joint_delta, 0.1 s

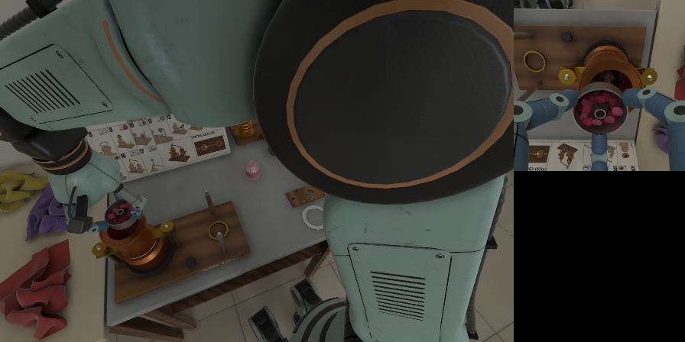R joints -39 9 92 -8 70 -9, 362 283 238, 1 0 -100, 64 77 0, 51, tips 0 -33 146, 30 17 146, -29 17 146. Torso joints 184. Base. Camera 42 170 627, 53 -33 -78, -52 -85 0

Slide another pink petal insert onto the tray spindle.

R488517500501485517485t500511497i487493496m514492495
